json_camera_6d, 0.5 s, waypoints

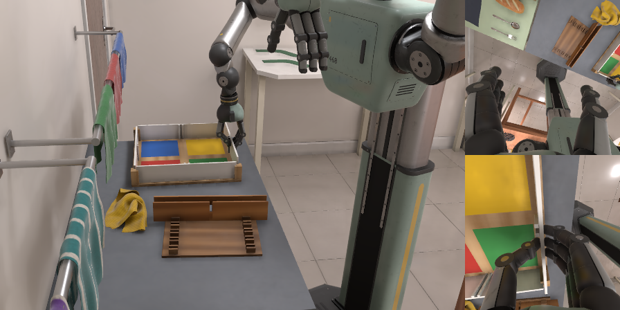R -2 -45 1730, 5 89 45, 99 -12 12, 0, tips 0 -10 144, 23 8 146, 0 7 146, -23 7 147. L 117 -200 979, -2 90 44, -45 -40 80, 126, tips 0 76 145, 23 -74 147, 0 -74 147, -23 -74 147. Base. Camera 800, 3 -90 -44
{"right": {"position": [-0.002, -0.045, 1.730], "rotation": [-0.163, -0.439, 0.884, 0.985, -0.122, 0.121], "gripper": 0.000, "thumb": [0.000, -0.010, 0.144], "index": [0.023, 0.008, 0.146], "middle": [0.000, 0.007, 0.146], "ring": [-0.023, 0.007, 0.147]}, "left": {"position": [0.117, -0.200, 0.979], "rotation": [-0.891, 0.180, -0.417, -0.453, -0.403, 0.795], "gripper": 0.126, "thumb": [0.000, 0.076, 0.145], "index": [0.023, -0.074, 0.147], "middle": [0.000, -0.074, 0.147], "ring": [-0.023, -0.074, 0.147]}, "base": [0.000, 0.000, 0.000]}

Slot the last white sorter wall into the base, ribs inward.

{"right": {"position": [-0.003, -0.036, 1.734], "rotation": [-0.163, -0.439, 0.883, 0.985, -0.121, 0.121], "gripper": 0.000, "thumb": [0.000, 0.018, 0.127], "index": [0.023, -0.009, 0.138], "middle": [0.000, -0.010, 0.136], "ring": [-0.023, -0.011, 0.138]}, "left": {"position": [0.117, -0.200, 0.979], "rotation": [-0.891, 0.179, -0.417, -0.453, -0.403, 0.795], "gripper": 0.126, "thumb": [0.000, 0.076, 0.145], "index": [0.023, -0.074, 0.147], "middle": [0.000, -0.074, 0.147], "ring": [-0.023, -0.074, 0.147]}, "base": [0.000, 0.000, 0.000]}
